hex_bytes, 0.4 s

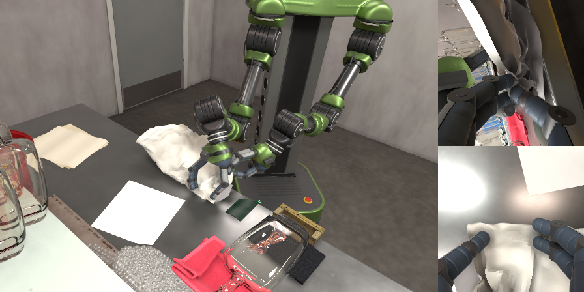R 1 623 714, -28 90 -33, -86 -8 50, 48, tips 0 -33 146, 12 32 146, -12 32 147. L 78 592 770, -88 25 -40, 32 94 -12, 0, tips 0 4 146, 12 -5 147, -12 -5 148. Camera 1403, 4 55 84, 100 -7 0

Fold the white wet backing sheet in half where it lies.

8008008008008008009C68008008008008008008008008007F580280280D805802FFF800800800800800800800800800
